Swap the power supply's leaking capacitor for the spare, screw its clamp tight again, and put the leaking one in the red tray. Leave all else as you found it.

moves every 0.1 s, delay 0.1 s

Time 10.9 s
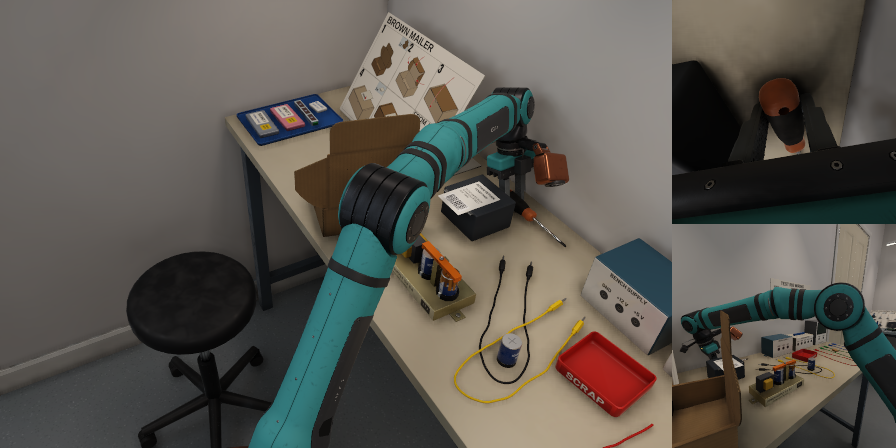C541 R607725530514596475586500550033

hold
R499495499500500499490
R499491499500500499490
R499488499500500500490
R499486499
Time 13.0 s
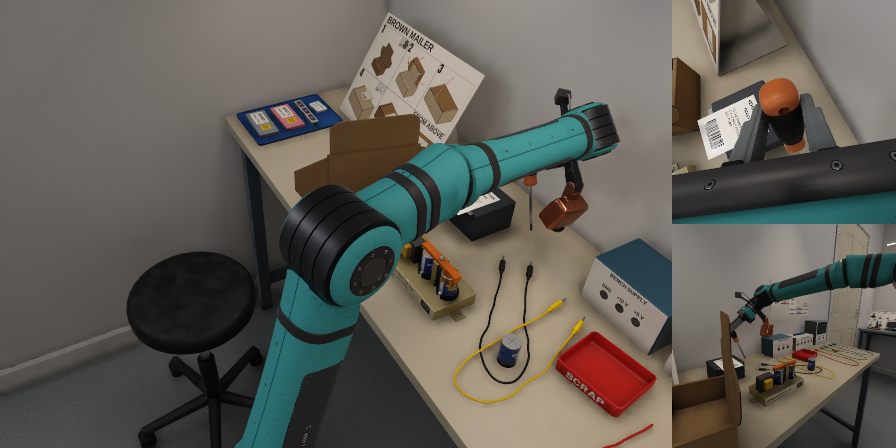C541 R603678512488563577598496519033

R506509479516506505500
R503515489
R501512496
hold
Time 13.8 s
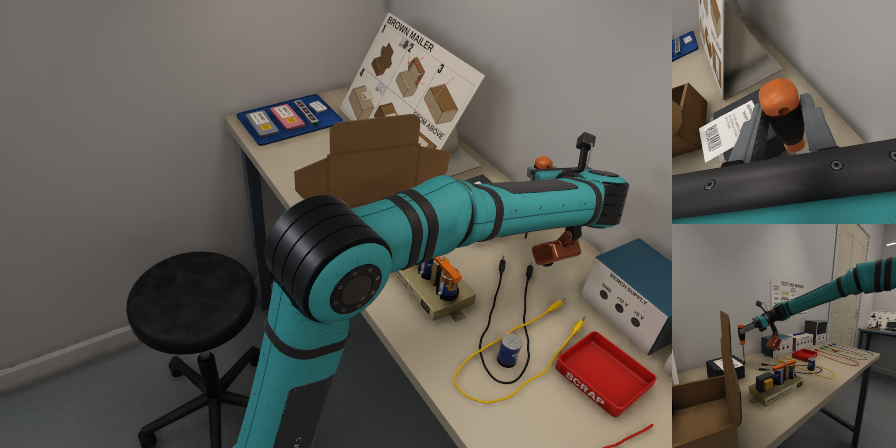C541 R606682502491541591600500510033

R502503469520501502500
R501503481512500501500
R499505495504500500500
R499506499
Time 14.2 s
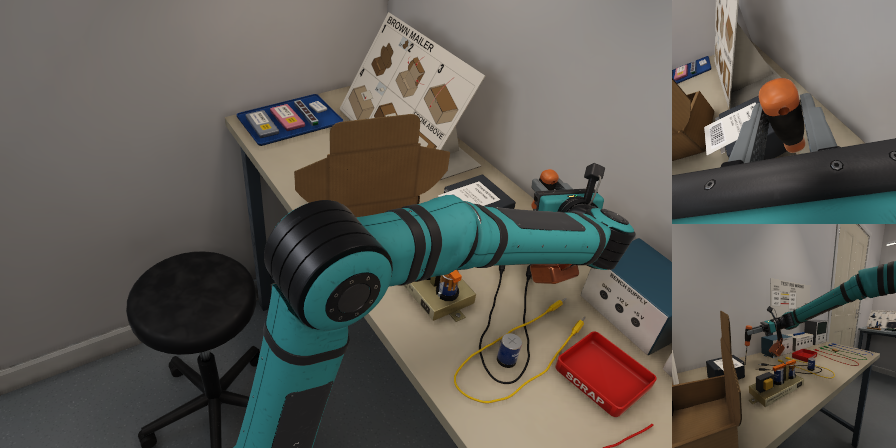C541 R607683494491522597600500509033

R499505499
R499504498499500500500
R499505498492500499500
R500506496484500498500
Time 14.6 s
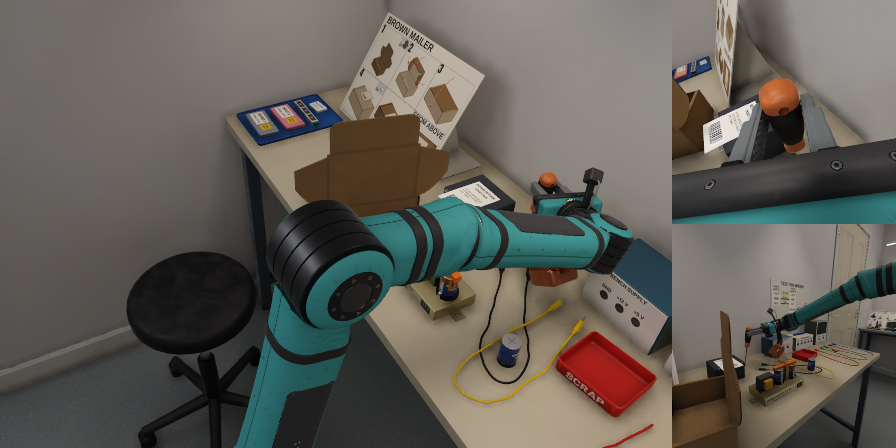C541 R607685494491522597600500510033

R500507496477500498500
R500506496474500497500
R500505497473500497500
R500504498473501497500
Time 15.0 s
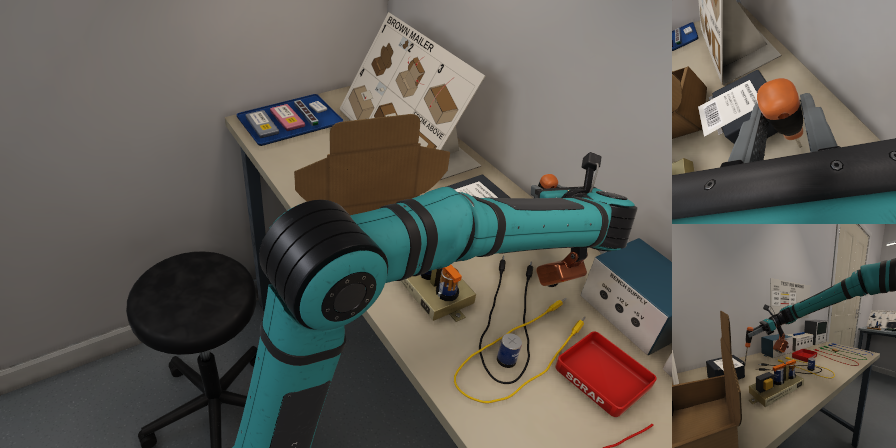C541 R607686493491545589599500510033

R500503498473501497500
R500502498473501497500
R500502498473500497507
R500501498473500497500
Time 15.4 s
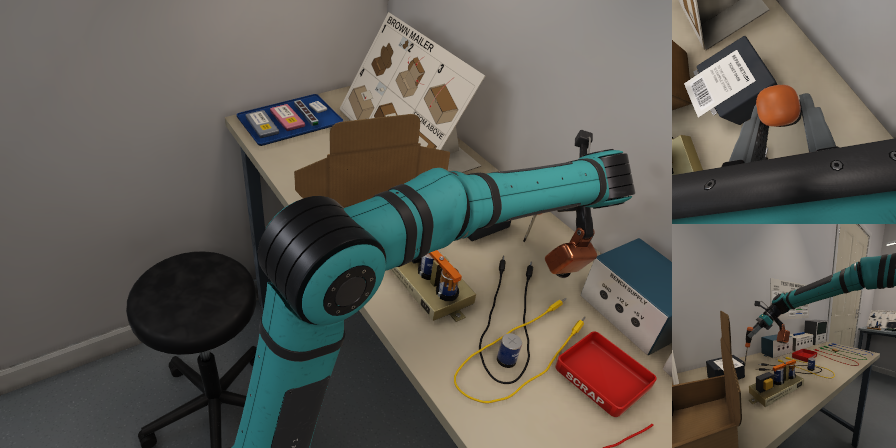C541 R607688492493571570600500509032

R499501497472500497500
R499501497472500497500
R499501497472500497500
R499501498473500498500
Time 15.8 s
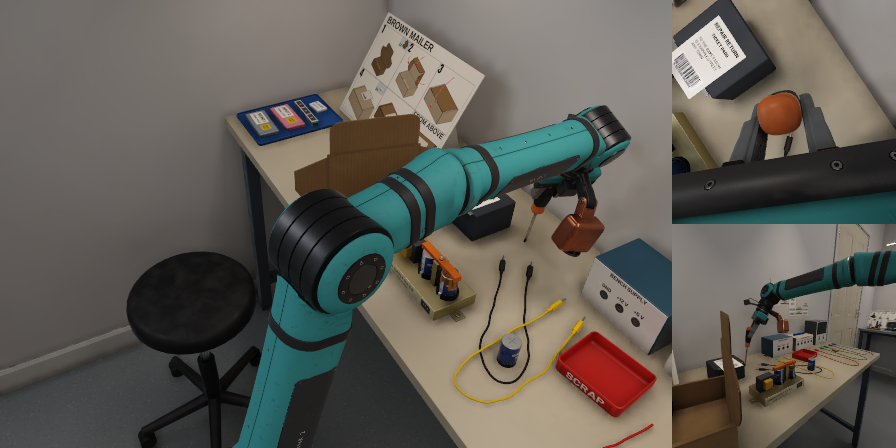C541 R607688492496591541600500510032

R500502498473500498500
R500502498474500497500
R499502502478500498500
R498502507483500498500
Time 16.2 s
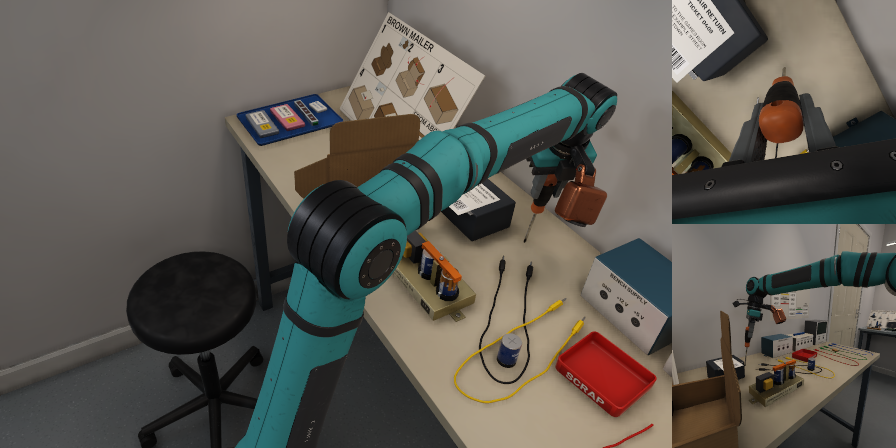C541 R607688491499599515600500509032

R498502510489500499500
R498502509492500499500
R498502506
hold
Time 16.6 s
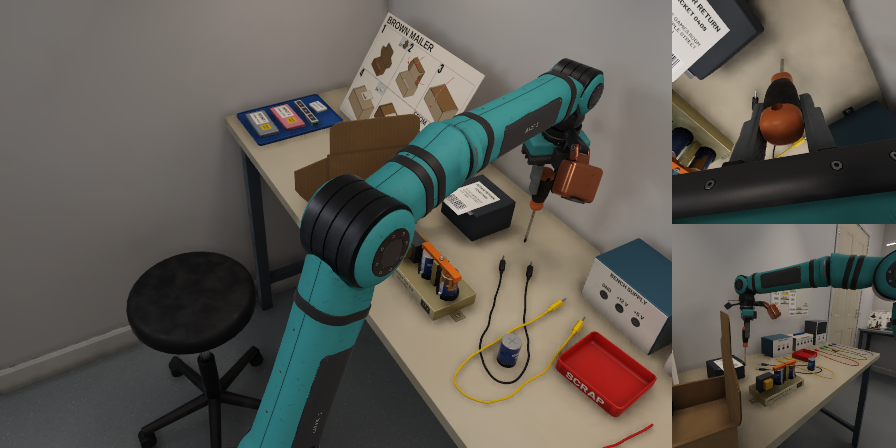C541 R607688494500600500600500509032

hold
hold
R499502500500500500490
hold
R499498500
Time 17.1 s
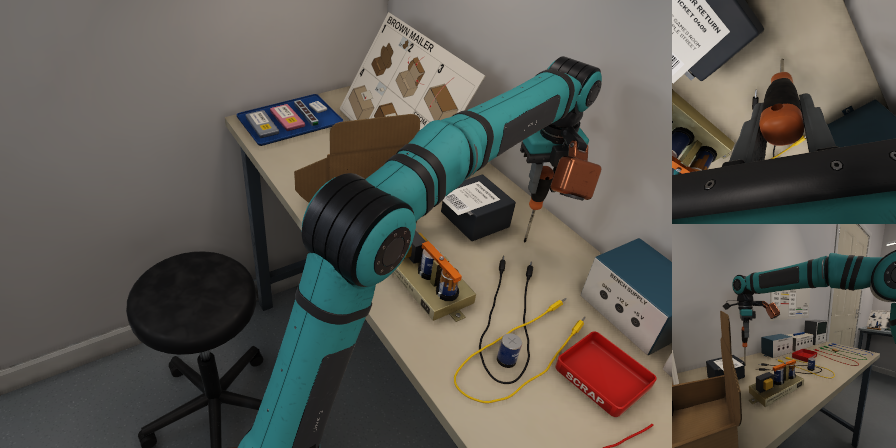C541 R607688495501600500600499509032

R499492499
R499483499
R498474498
R498473498
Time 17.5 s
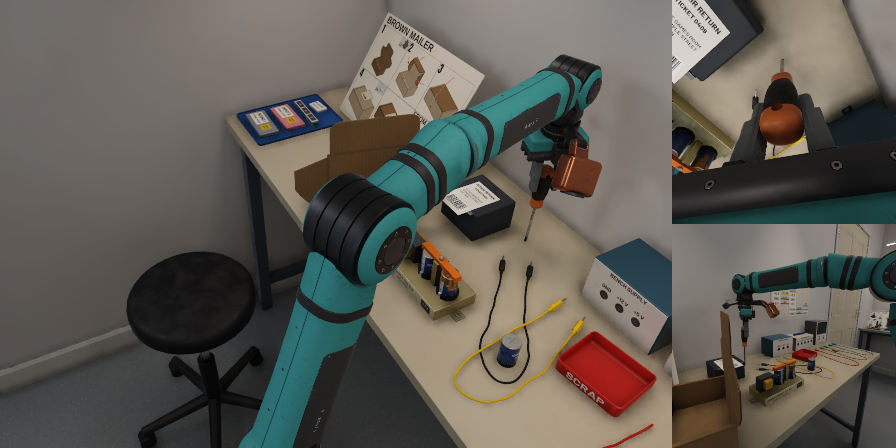C541 R607687495501600499600500509031

R499479499
R499487499
hold
hold
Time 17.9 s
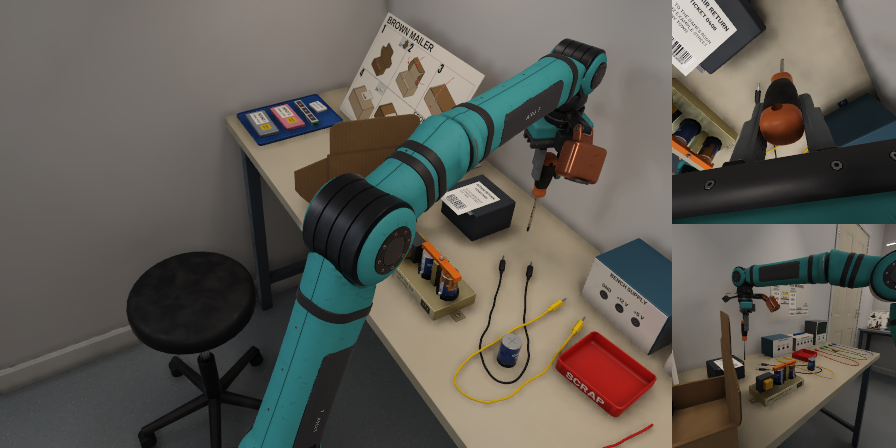C541 R607680495501600499600500509031

R499498499
hold
R499497499
R499491499501505500500
R499481499501513500500
R499464499501525500500
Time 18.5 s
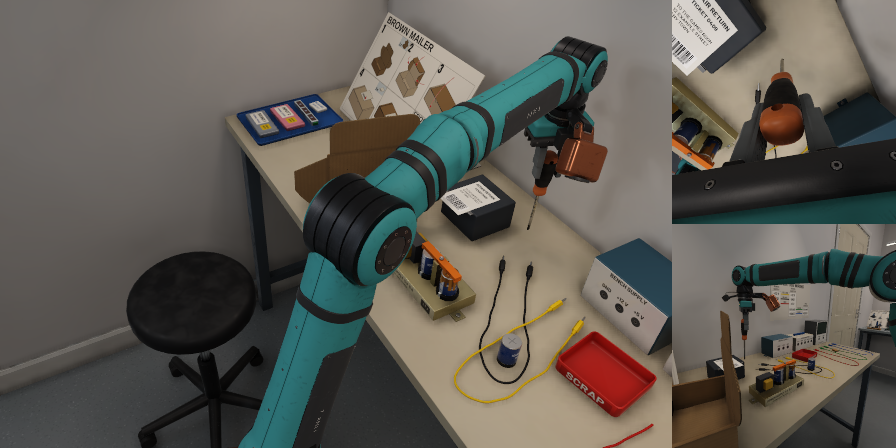C541 R607679495500600500600500508031

R498450498500535500500
R493446495500538501500
R484452489500534501500
R467469478500523501500
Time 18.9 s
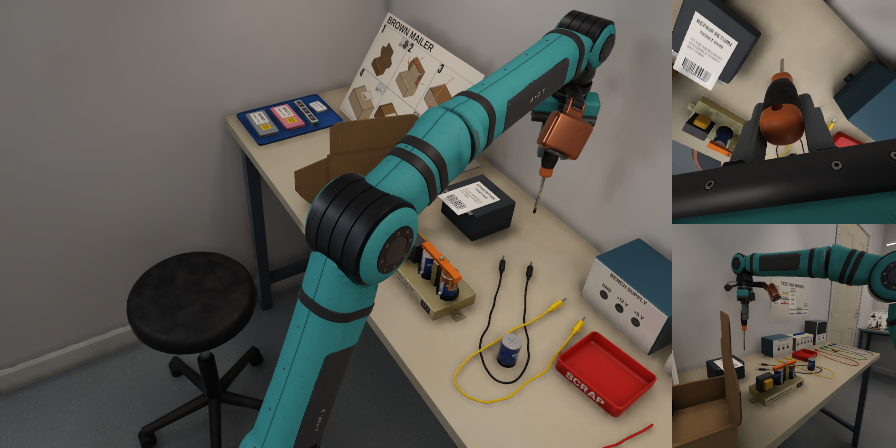C541 R606665494501600500596499474031

R451483467500512500500
R438494458
R432498455
R431500454499500501500
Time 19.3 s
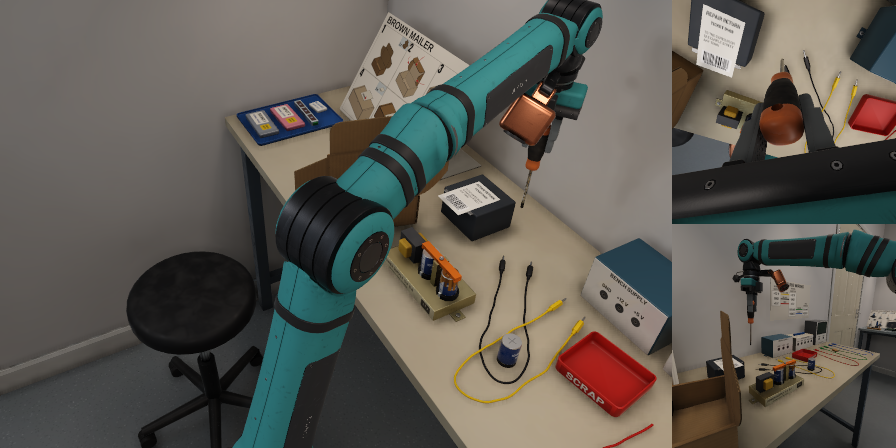C541 R593657485500600500589500454031

R431501454
R432500455
R434500456499500501500
R444501462
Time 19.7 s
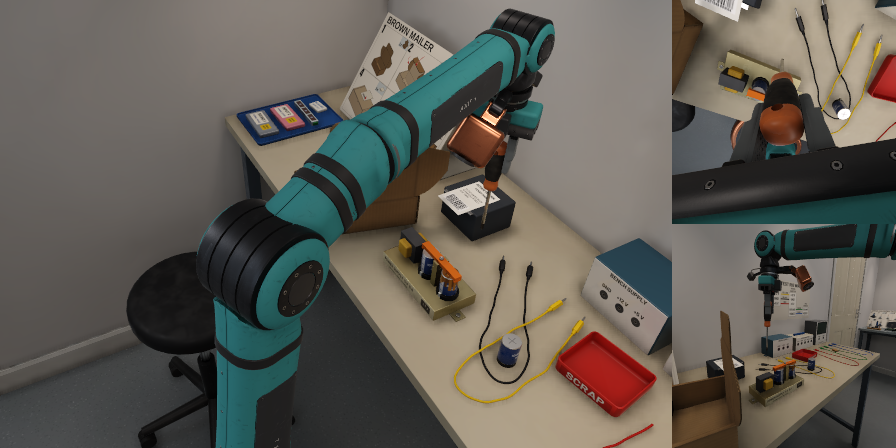C541 R570658470500600499589500454031

R456504470
R473509482
R487512491
R495509496
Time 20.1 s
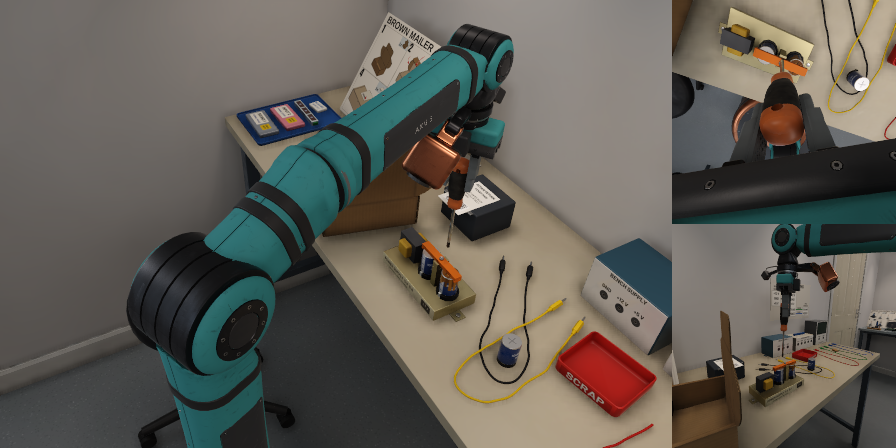C541 R553660459499600499589500454031

hold
R499500499
hold
hold
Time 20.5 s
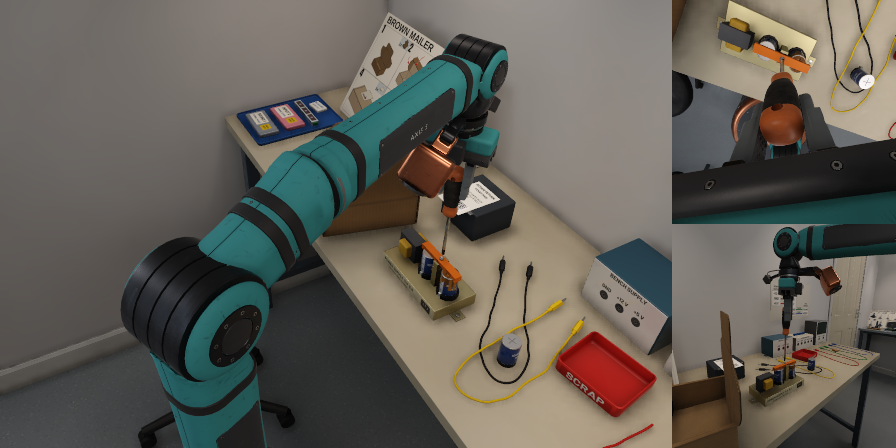C541 R552663459499600498589500454031

hold
R498500498
R498502498
R498506498
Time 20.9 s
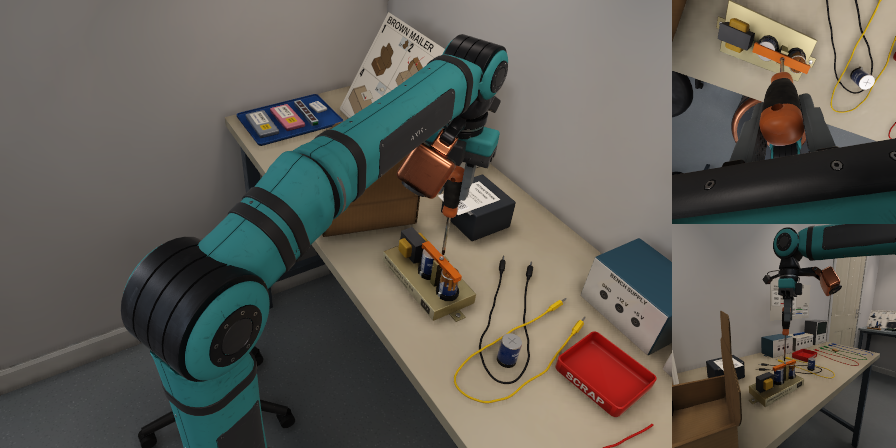C541 R552663459499600498589500454031

R498507499499498500500
R499506498499487500500
R501503499500474500500
R502503498500458500500
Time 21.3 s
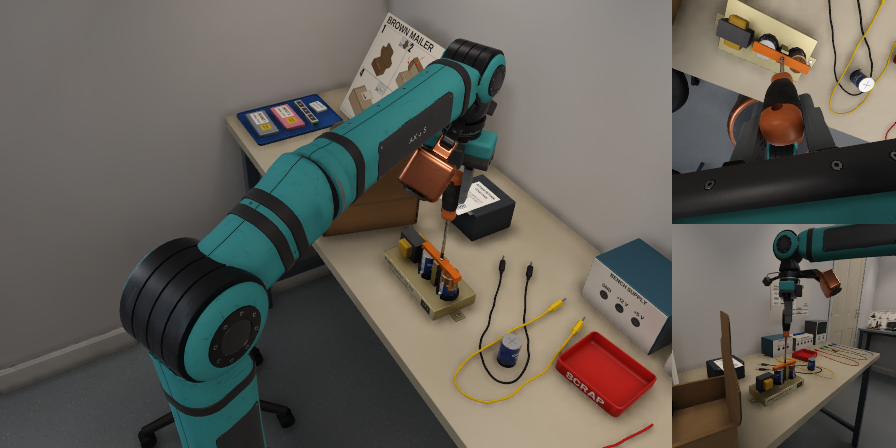C541 R552664458499600498592500461031

R503503499500448500500
R503503500500440500500
R503503500500436500500
R503503501500432500500
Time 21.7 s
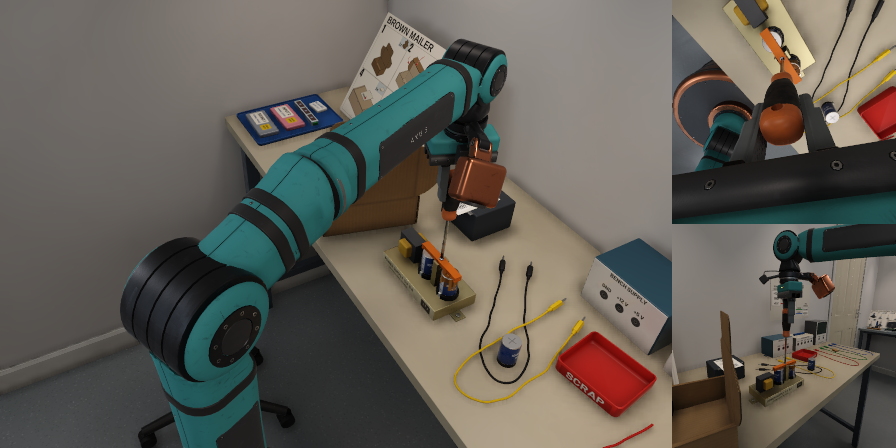C541 R553664458500600498598500520031

R503503501500431499500
R502502502500431499500
R502502502500436500500
R501502502500454500500
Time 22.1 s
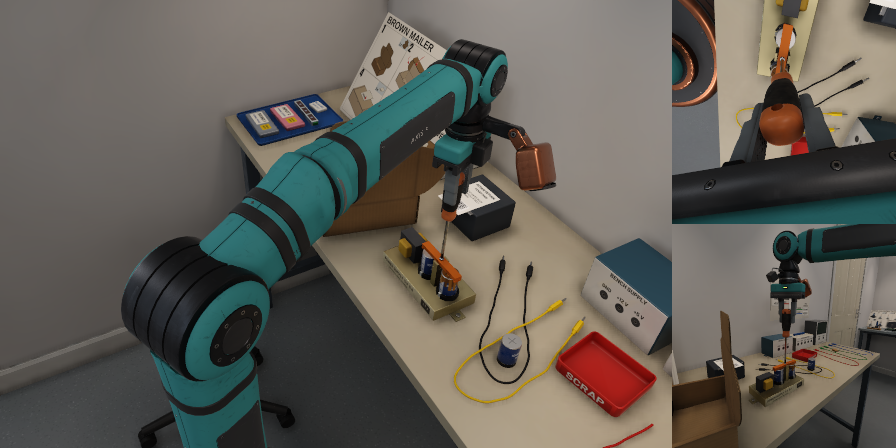C541 R555665459502600499554500584031

hold
hold
hold
hold
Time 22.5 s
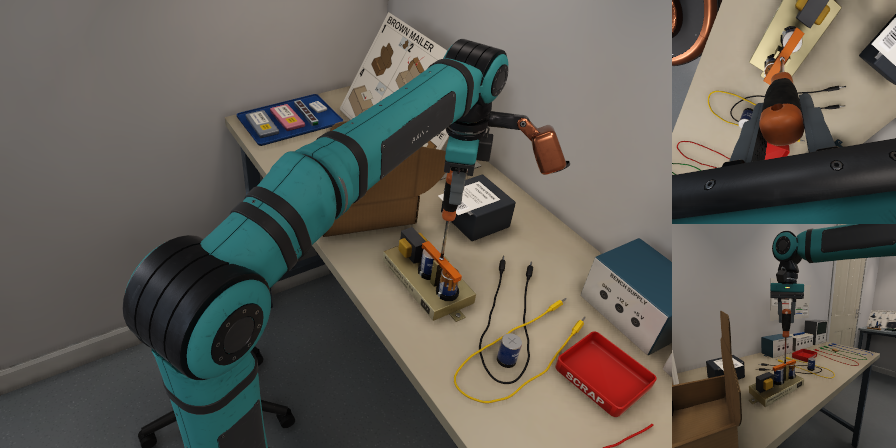C541 R555665460502600499527500596031

R499502500500477500500
R499502502500455500500
R499502503500436500500
R498502503500431500500
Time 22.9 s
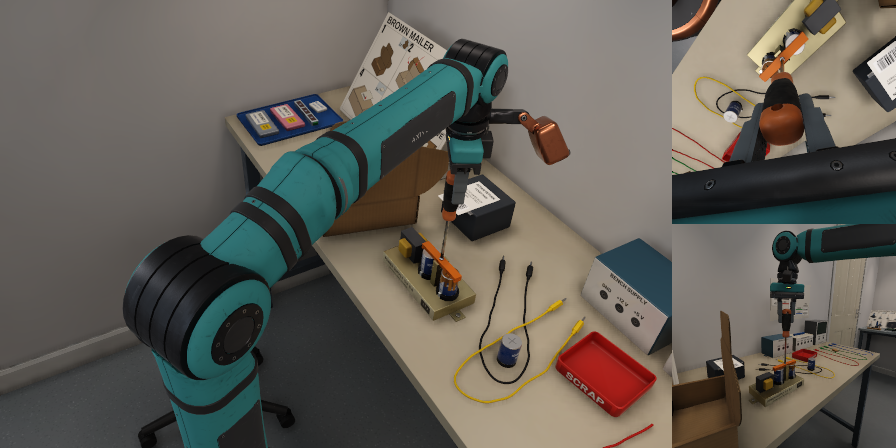C541 R555665461502600500487500599031

R497502503501430500500
R496502502501430500500
R496502502500431500500
R495502501500431500500
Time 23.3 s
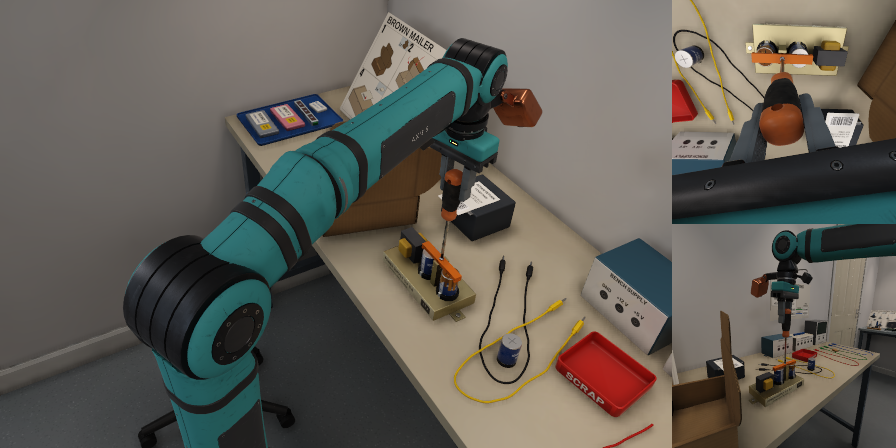C541 R554665462501600502419500558031

R495502500500430500500
R495502499500430500500
R495502498500430500500
R495502498500430500500
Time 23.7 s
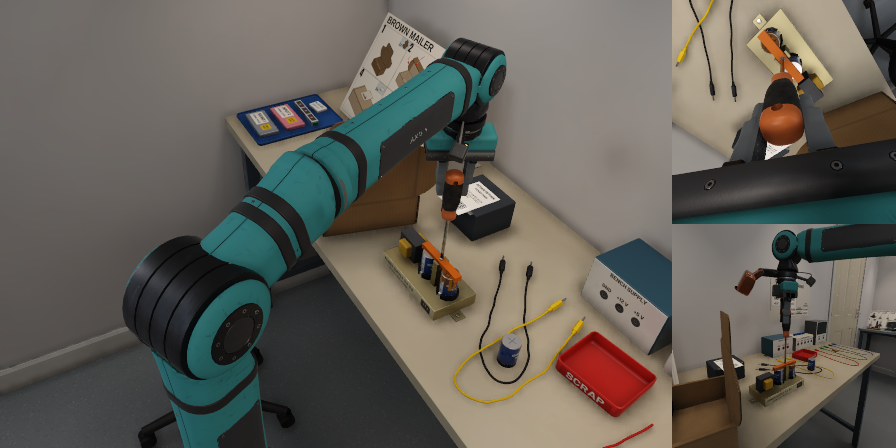C541 R553665462500600503400500491031

R495502497500430500500
R496502496500430500500
R496502495500431500500
R497502495500431500500
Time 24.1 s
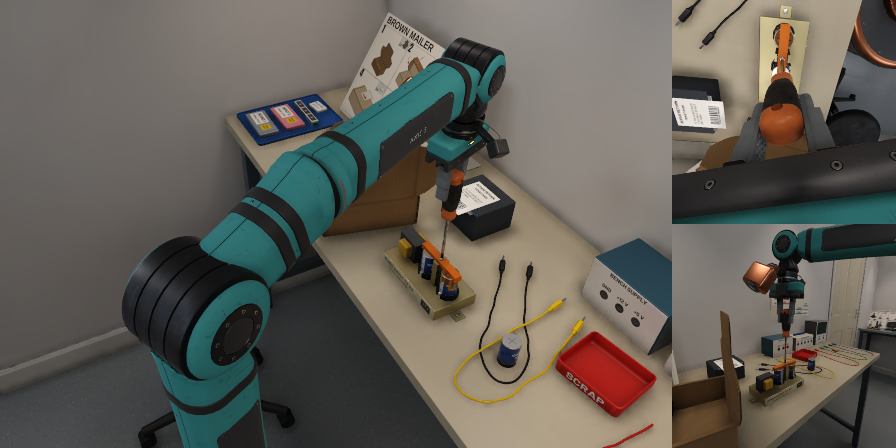C541 R551665461498600502439500421031

R498502494500430499500
R499502495500430499500
R500502495500430500500
R501501495500434500500
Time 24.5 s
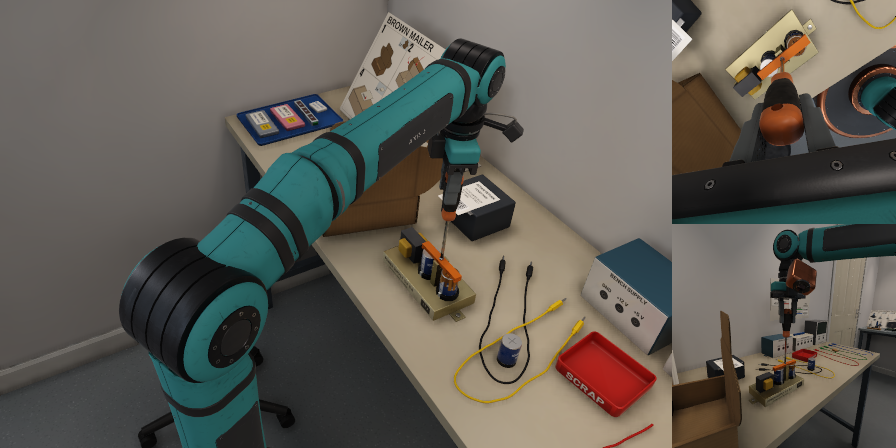C541 R551665460497600500516500401031

R501498496500453500500
R500494498500479499500
R498494500500515499500
R497494502500543499500
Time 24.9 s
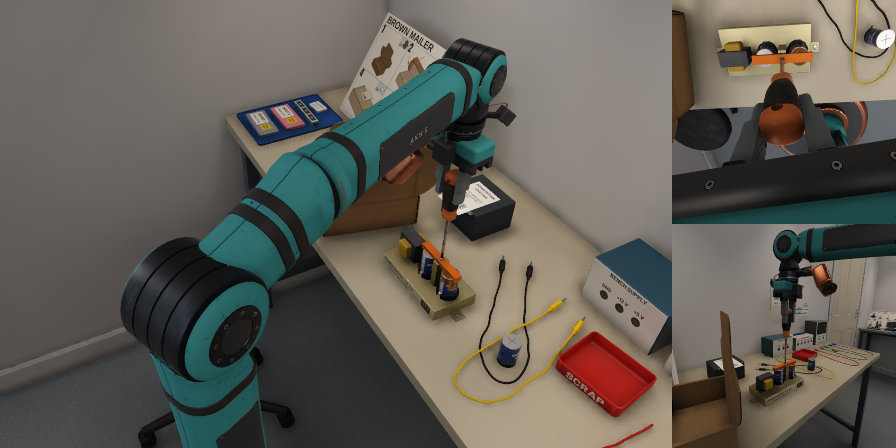C541 R551664459498600499560500420031

R497497503500561500500
R498498504500567500500
R500498504501568501500
R500498503501569500500
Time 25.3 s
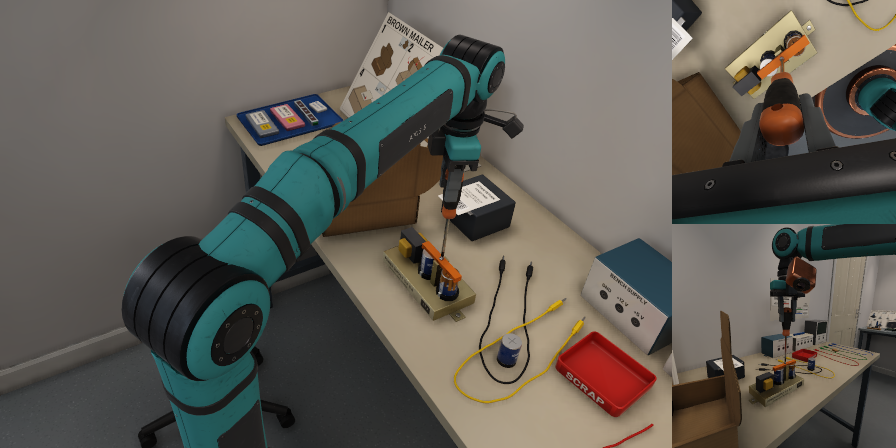C541 R551663460498600499497499400031

R501498502501569500500
R501498502501569500500
R503498502501569500500
R503498502500569500500
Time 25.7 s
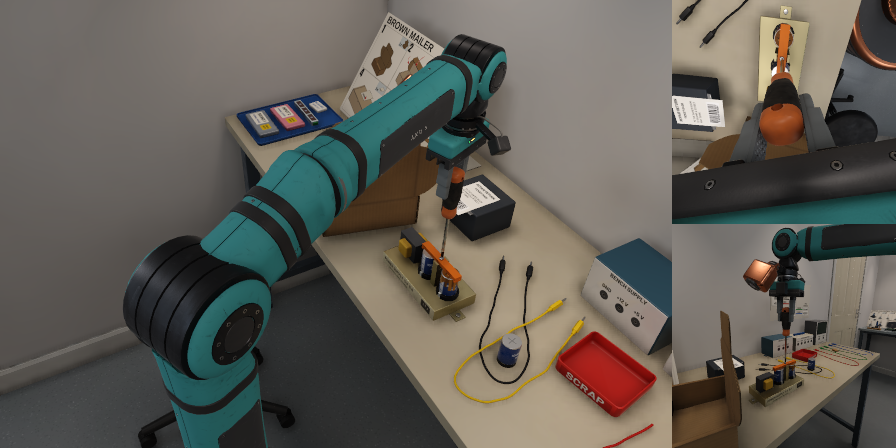C541 R552663462498600502425499434031

R504498501500569500500
R503499500500569499500
R504499498500569499500
R503498497500569499500
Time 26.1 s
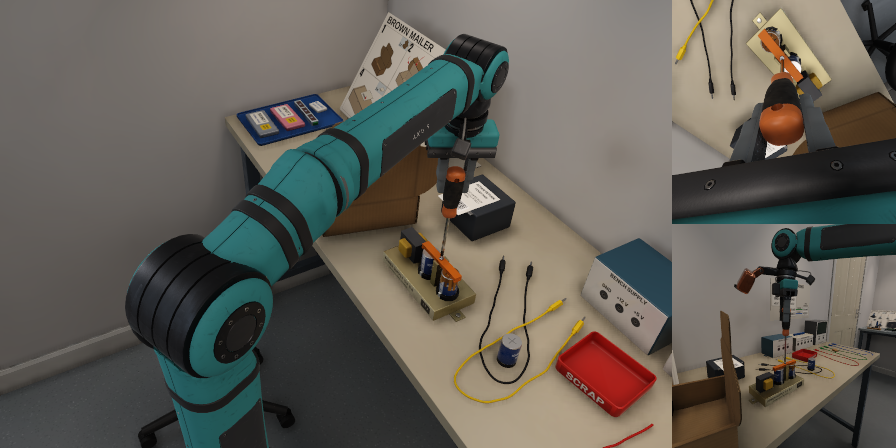C541 R553663462499600503400499509031

R503498496500569500500
R503498496500569500500
R502498495500569500500
R501499495499569500500
